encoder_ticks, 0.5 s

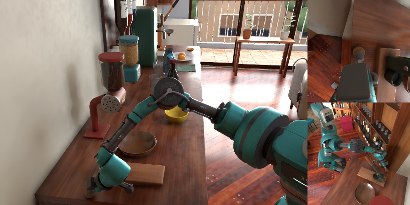R joints -30 134 10 80 -99 48 -125, 485 -496 922, 27 -58 -77, -42 -79 45, 0. Torso joints 434. Camera 715 172 1603, -54 -71 -45, -80 60 -1
1702,3574,2166,2959,922,2590,628,0,434

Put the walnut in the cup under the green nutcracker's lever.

1927,3544,2085,3223,735,2678,712,0,434
